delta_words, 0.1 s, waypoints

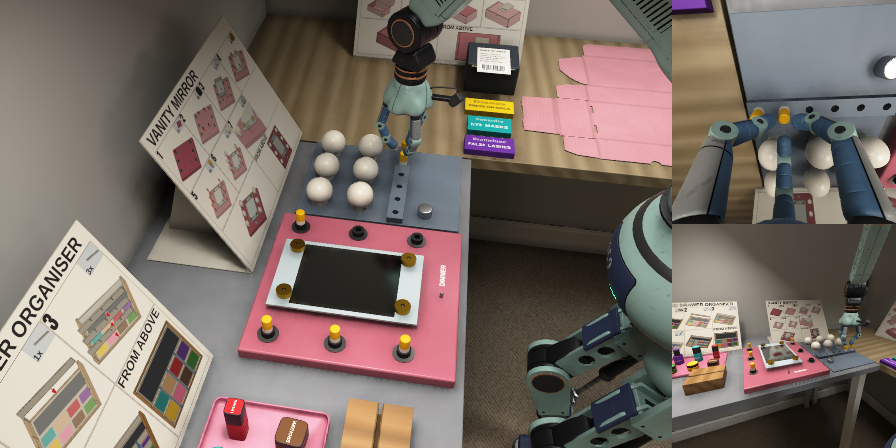R 139 774 1059, 0 100 1, -67 0 -74, 23, tips 0 -19 147, 16 9 146, -17 10 147. Base. Camera 841, 0 68 73, 100 -1 0

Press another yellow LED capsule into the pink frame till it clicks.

R right 1 down 2 tipaway 0t500500499i499499500m501499500 B500500500
